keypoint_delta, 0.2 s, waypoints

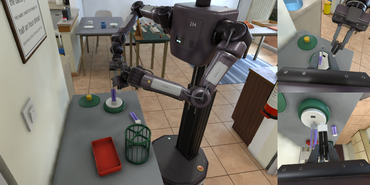R -106 574 1005, 12 69 -71, 97 5 22, 25. L -114 543 924, -44 61 66, 83 0 55, 24. Base. Camera 746, 1 55 84, 100 -3 0

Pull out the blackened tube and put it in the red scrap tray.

R527495477512496498488506503 L540503475489499497482499480 B500500500
